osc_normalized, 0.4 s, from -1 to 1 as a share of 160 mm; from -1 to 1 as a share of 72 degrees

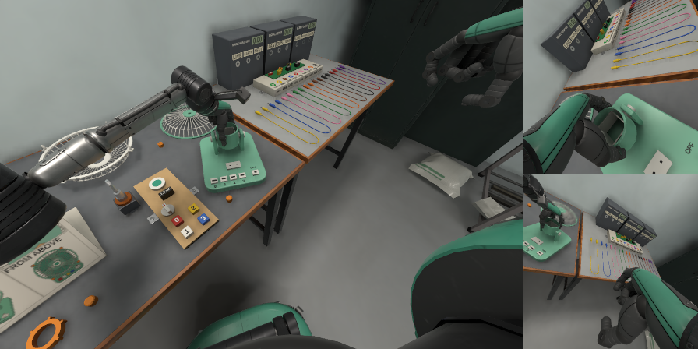R 342 -420 326, 0 0 -100, 100 1 0, 32, tips 15 15 109, 15 80 109, 6 44 74, -10 40 66, -21 39 60. L 635 -82 91, -5 -6 -100, -91 41 2, 61, tips 15 -8 125, 24 -85 126, 7 -84 125, -10 -43 56, -22 -42 51. Base. Camera 145 -26 468, 61 -23 -76, -30 -95 5

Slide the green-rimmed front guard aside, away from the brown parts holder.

[0.000, 0.000, 0.000, 0.000, 0.000, 0.000, 0.33, 0.000, 0.000, 0.000, 0.000, 0.000, 0.000, 0.000, 0.000, 0.000, 0.000, 0.000, 0.000, 0.000, 0.000, 0.000, 0.003, 0.000, -0.020, 0.005, -0.010, -0.002, -0.02, -0.044, 0.384, 0.156, 0.020, -0.217, 0.045, 0.008, -0.208, 0.063, 0.000, 0.000, 0.000, 0.000, 0.000, 0.000, 0.000, 0.000, 0.000]
